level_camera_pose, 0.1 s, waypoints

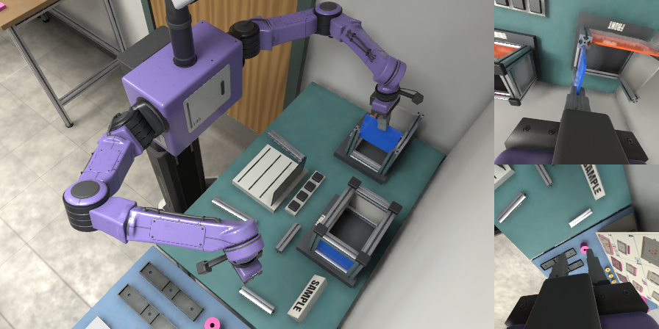R -2 941 287, 1 100 0, 54 0 -84, 38. L 451 980 776, 19 97 -15, 62 0 78, 3. Base. Camera 1239, 1 84 54, 100 -1 0
R500735322501600500554500416038 L613745444519597485562500578003 B500500500

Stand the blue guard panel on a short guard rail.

L613759444519597485561500579000
